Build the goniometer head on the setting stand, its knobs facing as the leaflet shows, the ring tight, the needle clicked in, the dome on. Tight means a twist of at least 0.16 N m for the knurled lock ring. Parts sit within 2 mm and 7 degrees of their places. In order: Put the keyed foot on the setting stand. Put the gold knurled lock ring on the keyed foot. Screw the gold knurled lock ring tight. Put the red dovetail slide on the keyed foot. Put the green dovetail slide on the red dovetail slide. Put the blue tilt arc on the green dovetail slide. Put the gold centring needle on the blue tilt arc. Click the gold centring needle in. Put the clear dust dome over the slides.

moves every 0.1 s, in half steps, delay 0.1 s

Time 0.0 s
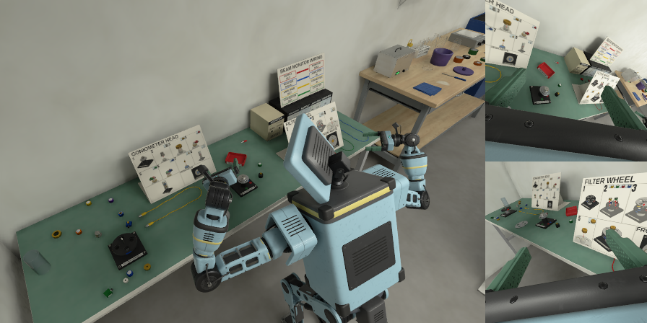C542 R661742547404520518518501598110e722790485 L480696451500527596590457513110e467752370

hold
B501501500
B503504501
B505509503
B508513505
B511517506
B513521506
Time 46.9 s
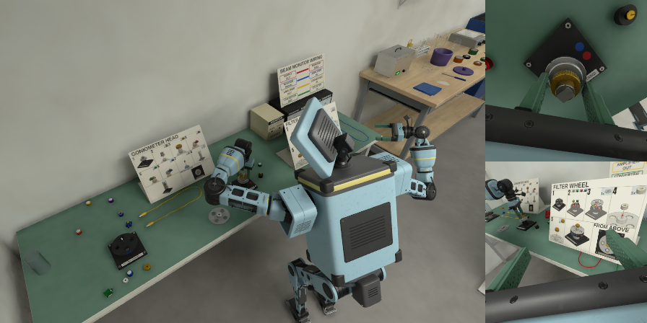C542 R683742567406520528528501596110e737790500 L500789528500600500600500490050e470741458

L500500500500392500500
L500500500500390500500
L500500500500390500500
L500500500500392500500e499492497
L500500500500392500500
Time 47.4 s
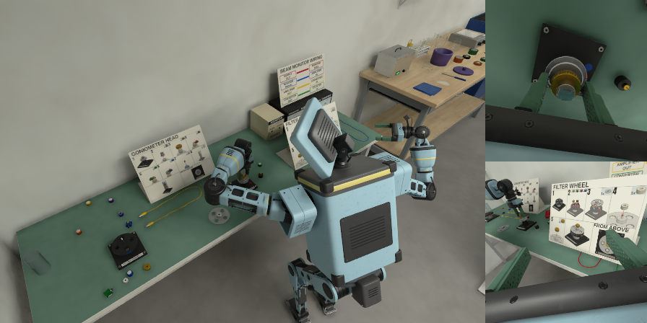C542 R683742567406520528528501596110e737790500 L500789528500600500567500574050e470741458

L500500500500390500500
L500500500500390500500
L500500500500392500500e500496500
L500500500500398500500
L500500500500436500500
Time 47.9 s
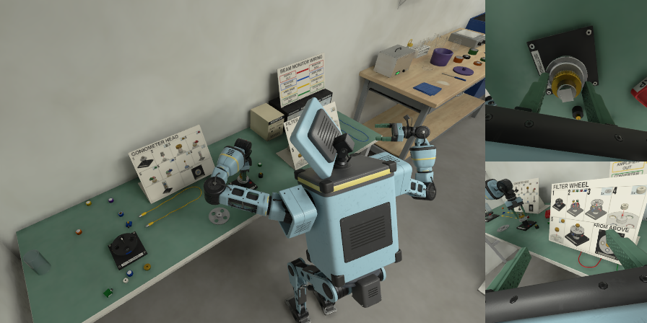C542 R683743567406520528528501596110e737790500 L500789528500600501463499593050e470739458

L500500500500478500500
hold
L500500500500500500477
hold
hold
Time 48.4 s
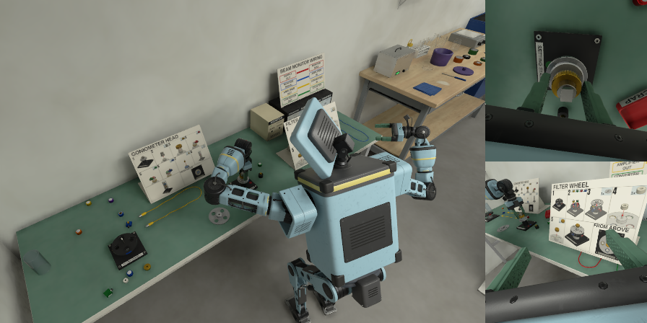C542 R683742568406520528528501596110e737790500 L500789529500600501454499589040e470739458

hold
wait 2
L500500500498508499500
L500500500500546500500
L500500500500588500500
L500500500500606500500e500498500
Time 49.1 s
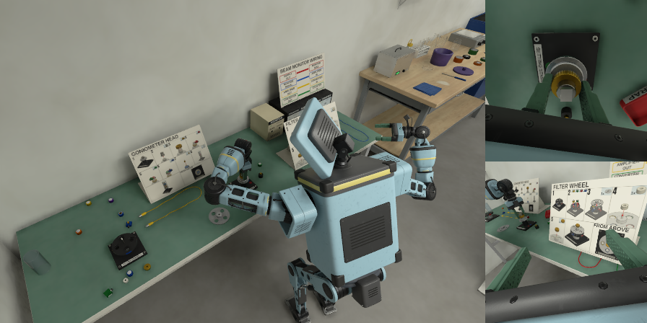C542 R683742567406520528528501596110e737790500 L500789529500600501476499597040e470740458

L500500500500608500500
L500500500500610500500
L500500500500610500500
L500500500500608500500e500500500
L500500500500608500500
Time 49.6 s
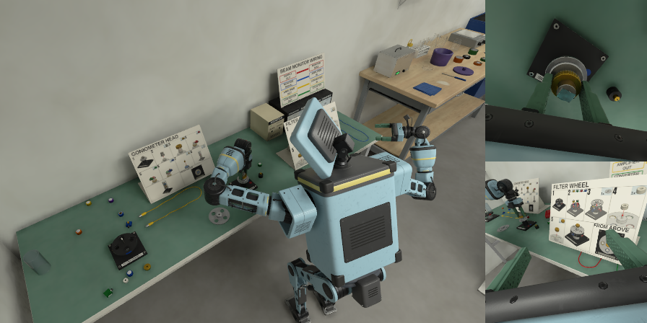C542 R683742567406520528528501596110e737790500 L500790528500600500571499570040e470740458

L502500501500610500500
L502500501500610500500e501500503
L502500501500610500500
L502500501500610500500
L502500501500610500500e500498500
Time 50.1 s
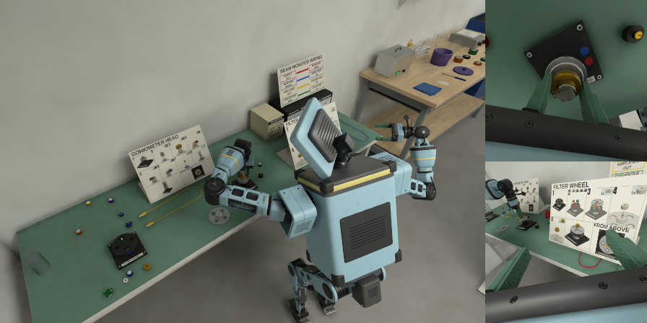C542 R683742567406520528528501596110e737790500 L500790528500600500599500485040e470741458

L502500501500610500500
L502500501500610500500
L502500501500612500500
L502500501500610500500e501500503
L502500501500608500500
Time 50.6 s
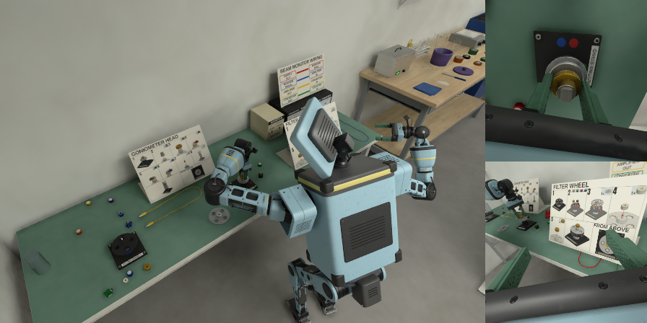C542 R683742567406520528528501596110e737790500 L499790528500600500537500407040e470741458

L502500501500610500500
L502500501499608497500e500500500
L503500499498610499500
L503500499500610500500
L503500499500610500500
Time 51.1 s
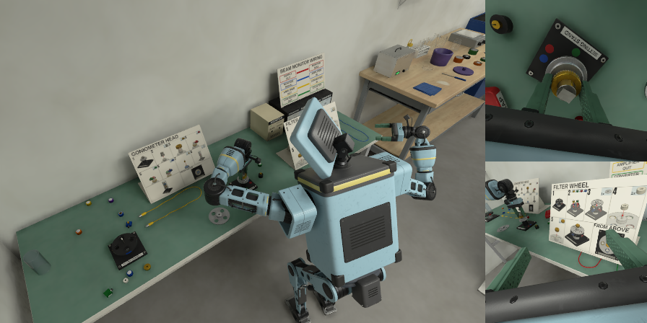C542 R683742567406520528528501596110e737790500 L499790529500600500431500427040e470742458

L503500499500610500500e500500500
L503500499500610500500
L503500499498602499500
L503500499498564499500
hold
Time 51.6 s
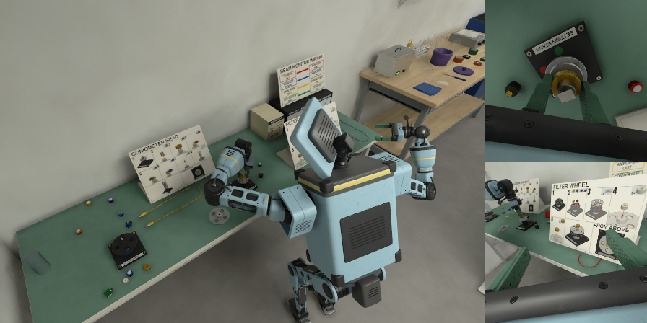C542 R683742567406520528528501596110e737790500 L500790529500600500401500516040e470743459

hold
L503500499500500500500
L503500499500500500510
hold
L500500500
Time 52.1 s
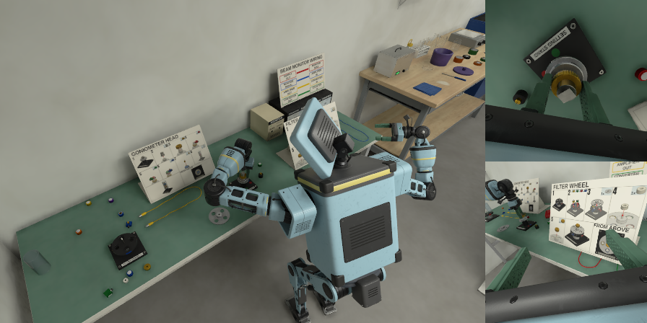C542 R683742567406520528528501596110e737790500 L500790529500600500402500520047e470743459

hold
L498500499500492500500
L500500500500454500500e499492497
L500500500500412500500
L500500500500394500500
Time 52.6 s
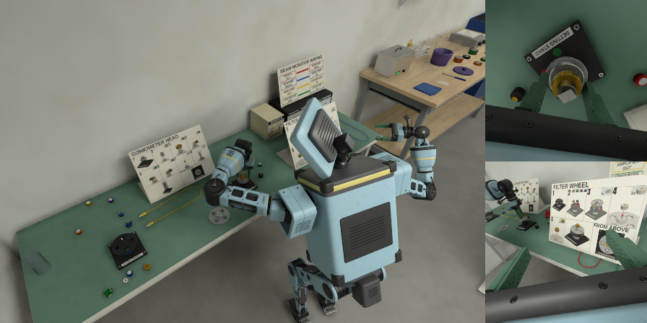C542 R683742567406520528528501596110e737790500 L500790529500600500400500497050e470742459

L500500500500390500500
L500500500500392500500e500496500
L500500500500390500500
L500498500500392500500
L500500500500390500500
